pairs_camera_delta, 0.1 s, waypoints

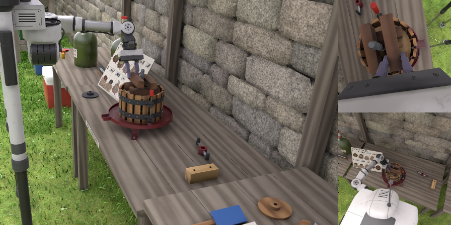R -170 -175 1767, 12 99 1, -91 11 -41, 31. Base. Camera 794, 7 -92 -40

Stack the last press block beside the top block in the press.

position x=+0 y=+13 z=+7 rotation rx=+0.1 ry=+0.0 rz=-0.1 grip=-31 | base forward=+0 left=+0 turn_left=+0.0
